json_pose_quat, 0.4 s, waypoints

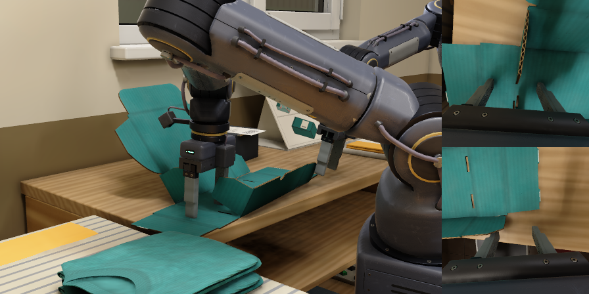R 355 -170 37, 22 4 -98, 4 -100 -3, 60. L 448 141 15, 5 0 -100, 3 -100 0, 80. Base. Camera -134 952 326, 55 -81 -20, -83 -56 1
{"right": {"position": [0.355, -0.170, 0.037], "rotation": [0.019, -0.994, -0.020, -0.110], "gripper": 0.060}, "left": {"position": [0.448, 0.141, 0.015], "rotation": [0.001, -1.000, -0.015, -0.025], "gripper": 0.080}, "base": [0.000, 0.000, 0.000]}

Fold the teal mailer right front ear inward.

{"right": {"position": [0.398, -0.168, 0.025], "rotation": [0.033, -0.995, -0.018, -0.089]}, "left": {"position": [0.447, 0.140, 0.005], "rotation": [0.001, -1.000, -0.015, -0.024]}}
